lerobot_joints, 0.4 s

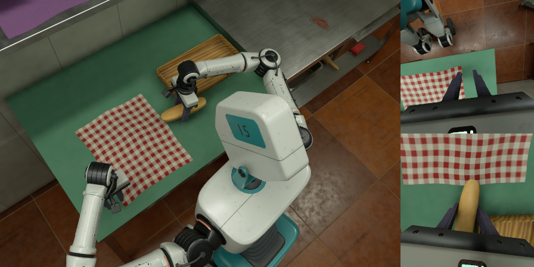R joints 96 34 -85 99 -83 94 -7, 465 -121 20, 3 7 -100, 95 -31 1, 55. L joints 127 69 -104 122 -69 100 -135, 348 302 79, 0 0 -100, 14 99 0, 35. Torso joints 241. Base. Camera -26 396 1235, 27 -37 -89, -71 -70 7
{"right_j1.pos": 96.0, "right_j2.pos": 34.5, "right_j3.pos": -84.6, "right_j4.pos": 99.1, "right_j5.pos": -83.5, "right_j6.pos": 93.5, "right_j7.pos": -6.7, "right_grip.pos": 43, "left_j1.pos": 126.5, "left_j2.pos": 69.5, "left_j3.pos": -104.5, "left_j4.pos": 121.8, "left_j5.pos": -68.7, "left_j6.pos": 100.2, "left_j7.pos": -135.4, "left_grip.pos": 27, "t1.pos": 240.9, "forward.pos": 0.0, "left.pos": 0.0, "turn_left.pos": 0.0}

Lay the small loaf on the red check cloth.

{"right_j1.pos": 97.7, "right_j2.pos": 32.8, "right_j3.pos": -83.5, "right_j4.pos": 97.9, "right_j5.pos": -81.4, "right_j6.pos": 95.5, "right_j7.pos": -5.7, "right_grip.pos": 41, "left_j1.pos": 126.5, "left_j2.pos": 69.5, "left_j3.pos": -104.5, "left_j4.pos": 121.7, "left_j5.pos": -68.7, "left_j6.pos": 100.2, "left_j7.pos": -135.5, "left_grip.pos": 27, "t1.pos": 240.8, "forward.pos": -0.3, "left.pos": 0.0, "turn_left.pos": 0.0}
